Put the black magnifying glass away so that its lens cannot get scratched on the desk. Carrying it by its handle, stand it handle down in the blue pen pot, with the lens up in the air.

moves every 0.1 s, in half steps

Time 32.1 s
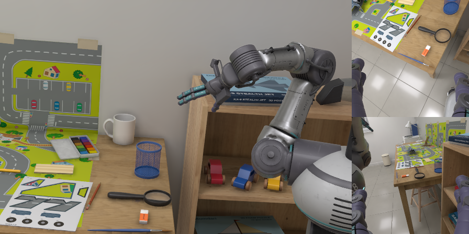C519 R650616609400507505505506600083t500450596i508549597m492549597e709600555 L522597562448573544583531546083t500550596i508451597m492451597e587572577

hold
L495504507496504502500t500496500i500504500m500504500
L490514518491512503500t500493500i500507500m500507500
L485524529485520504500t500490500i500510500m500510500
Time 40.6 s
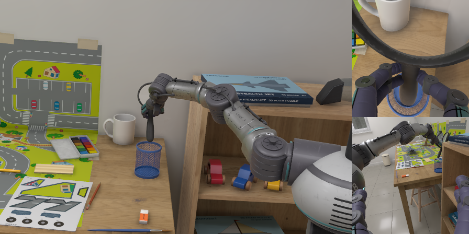C519 R650616609400507505505506600083t500450596i508549597m492549597e709600555 L493645672483574565598504521009t500510595i508489597m492490596e542610608

hold
L500498500
hold
hold
L500528497
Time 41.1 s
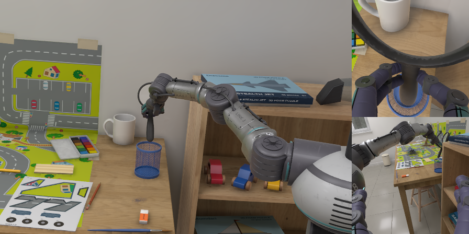C519 R650616609400507505505506600083t500450596i508549597m492549597e709600555 L493645673483574565598504521009t500510595i508489597m492490596e542611608

L500558497498500499500
L500572497496500499500
L501572496496500499500
L502566494
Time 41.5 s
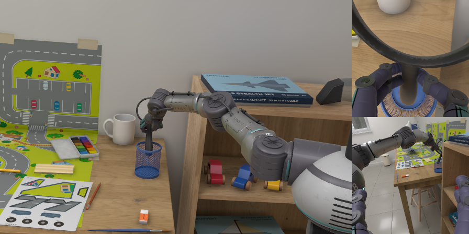C519 R650616609400507505505506600083t500450596i508549597m492549597e709600555 L493660672484576563598504521009t500510595i508489597m492490596e541617609

L502556494497502500500
L500546493
L500538493497500500500e500526503
L501528496
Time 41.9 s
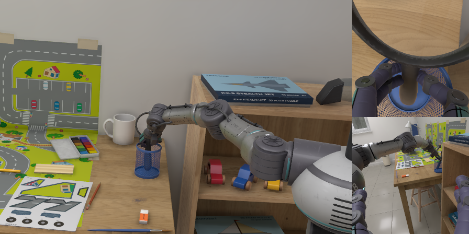C519 R650616609400507505505506600083t500450596i508549597m492549597e709600555 L493671671484577562598504520009t500510595i508489597m492490596e541623610

L501518498498500499500t500470475i500530477
L500510497
hold
hold
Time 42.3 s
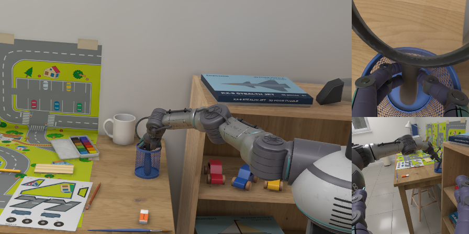C519 R650616609400507505505506600083t500450596i508549597m492549597e709600555 L493674670484578561598504520009t500510595i508489597m492490596e540625609

hold
Lt500482490i500518491m500516493
L500500500t500499500i500501500m500501500
Lt500501500i500499500m500499500
hold
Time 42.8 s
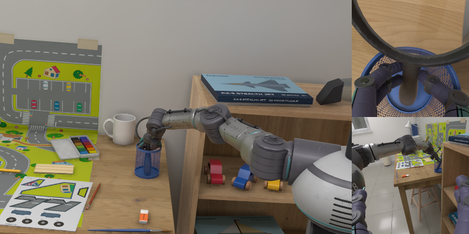C519 R650616609400507505505506600083t500450596i508549597m492549597e709600555 L493674670484578561598504520013t500513596i508488597m492488597e540625609

Lt500500499i500499499m500499499
hold
Lt500501499i500499500m500498500
L500498497
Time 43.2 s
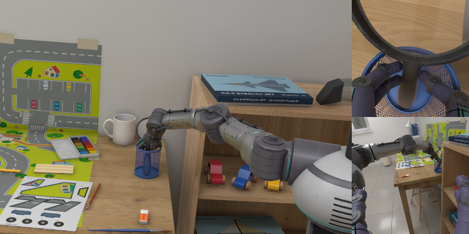C519 R650616609400507505505506600083t500450596i508549597m492549597e709600555 L493674670484578561598504520015t500513595i508487597m492488596e540625609

L501496496
L502494494m500498500
L504488488
L505482482t500500501i500498500m500499500
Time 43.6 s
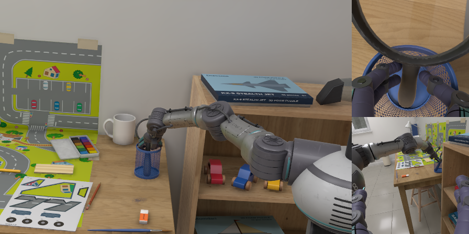C519 R650616609400507505505506600083t500450596i508549597m492549597e709600555 L493672669484578561598504520017t500514595i508486597m492486596e542622610

L506478477
L504478476t500501501
L503486485
hold
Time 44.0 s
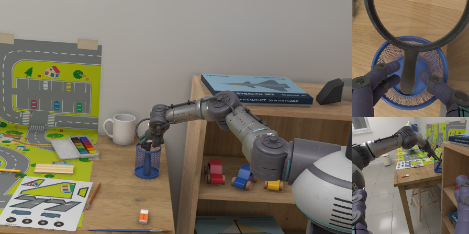C519 R650616609400507505505506600083t500450596i508549597m492549597e709600555 L494668665484578561598504520018t500514596i508485597m492486596e545615611

L500498500
Lt500501501
hold
Lt500501500
L502490490t500503500i500497500m500496501
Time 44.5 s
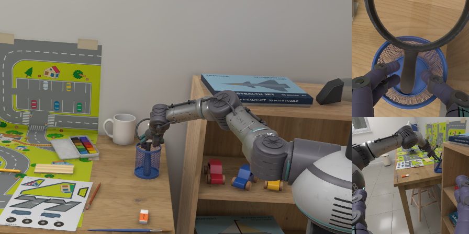C519 R650616609400507505505506600083t500450596i508549597m492549597e709600555 L494668664484578561598504520020t500516596i508484597m492485596e545615611

L507470469t500507500i500494500m500493501
L512452452t500510500i500491500m500490500e529442496
L515442440t500511500i500489500m500489500e535436492
L514444444t500511500i500488500m500488500e531440487
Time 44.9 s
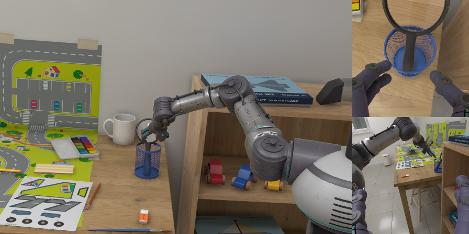C519 R650616609400507505505506600083t500450596i508549597m492549597e709600555 L497658654484578561598504520041t500527596i508474597m492475597e551604610

L512454455t500511500i500488500m500488500e522454486
L506472470
L502488487
hold
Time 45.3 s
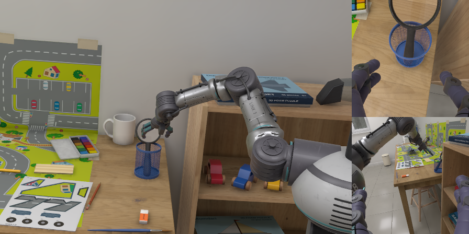C519 R650616609400507505505506600083t500450596i508549597m492549597e709600555 L498652649484578561598504520059t500536596i508465597m492465597e554597608

hold
hold
hold
hold
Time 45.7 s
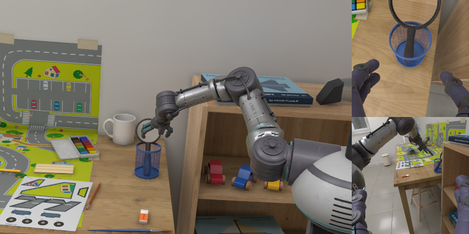C519 R650616609400507505505506600083t500450596i508549597m492549597e709600555 L498653649484578561598504520060t500536596i508465597m492465597e554598608

hold
hold
hold
hold
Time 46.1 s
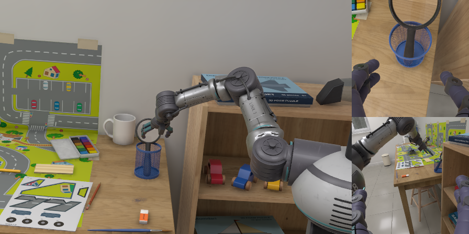C519 R650616609400507505505506600083t500450596i508549597m492549597e709600555 L498653649484578561598504520060t500536596i508465597m492465597e554598608

done
